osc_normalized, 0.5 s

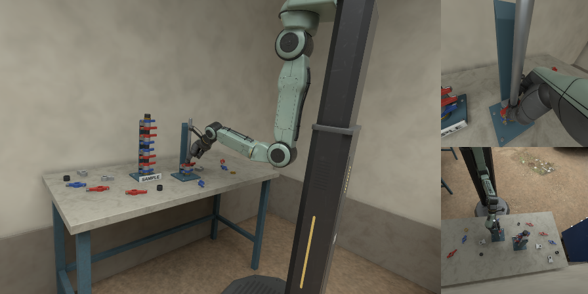R 583 -29 842, 42 27 -86, 54 -84 0, 13, tips 20 35 149, 20 80 150, 8 54 76, -13 51 67. Base. Camera -264 945 1205, 54 -81 -21, -82 -57 9

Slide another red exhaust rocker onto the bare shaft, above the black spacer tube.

[-0.052, -0.035, 0.019, 0.000, 0.000, 0.000, 0.66, -0.001, -0.024, 0.000, -0.006, 0.004, 0.000, 0.000, -0.001, 0.050, 0.000, -0.008, 0.050, 0.000, 0.000, 0.000]
